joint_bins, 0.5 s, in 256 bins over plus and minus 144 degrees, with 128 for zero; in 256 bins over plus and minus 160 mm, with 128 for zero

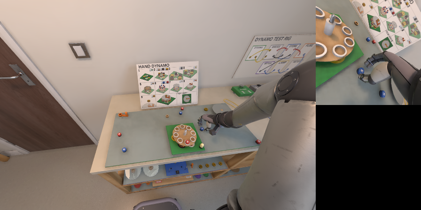R joints 152 16 -30 120 89 -27 -127, 443 -312 41, 0 0 -100, 98 22 0, 28, tips 13 19 104, 20 60 105, 6 59 105, -8 34 55. Torso joints 666. Base. Camera 132 -13 544, 72 -9 -69, -13 -99 0

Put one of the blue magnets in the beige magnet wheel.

127 130 129 128 131 129 124 63 128 133 127 128 126 128 127 125 128 128 128 127 128 128 128 128
